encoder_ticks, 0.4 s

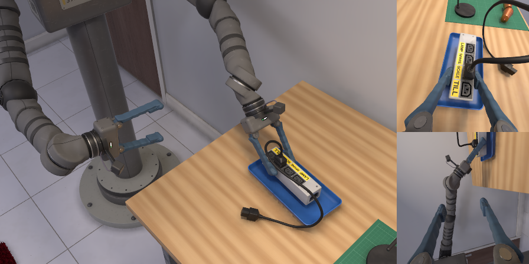R joints 51 17 -20 55 -108 105 -23, 662 -68 216, -2 98 -17, 4 -17 -98, 90. L joints 71 14 -79 39 -145 49 26, 864 191 52, 69 0 -73, 0 -100 0, 49. Camera 1418 -371 986, -61 34 -71, 55 83 -7
2633,2236,1819,2672,823,3247,1789,90,2854,2208,1151,2493,397,2602,2340,49

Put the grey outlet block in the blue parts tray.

2633,2236,1819,2673,823,3247,1789,90,2836,2188,1157,2451,400,2565,2338,39
